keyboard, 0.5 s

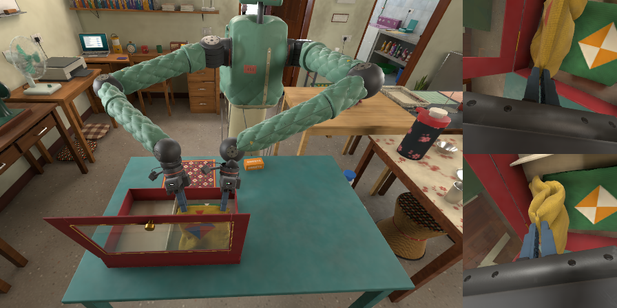R -148 636 477, 25 85 -46, 2 47 88, 6. L -11 637 483, -13 86 -48, -8 48 87, 5. Base. Camera 813, 2 63 78, 100 -3 0

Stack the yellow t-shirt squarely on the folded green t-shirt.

R> a1 f10 w12 x1 L> a1 f10 w12 x5
